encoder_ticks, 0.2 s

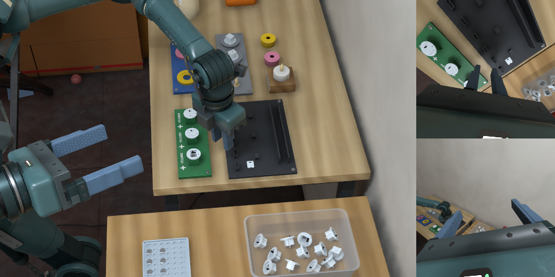R joints 55 74 -11 140 -104 50 15, 401 -185 1281, 81 58 -7, 56 -74 37, 110. L joints 80 42 -91 93 -102 82 99, 505 215 858, 7 4 -100, 74 -67 2, 25. Torso joints 375. Base. Camera 592 -748 1946, -8 66 -75, 100 9 -3
2673,2892,1924,3642,861,2618,2215,110,2960,2531,1008,3104,884,2980,3178,25,375,0,0,2048

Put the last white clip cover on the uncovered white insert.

2672,2892,1925,3642,861,2617,2214,110,2964,2486,999,3040,870,2955,2961,25,375,0,0,2048
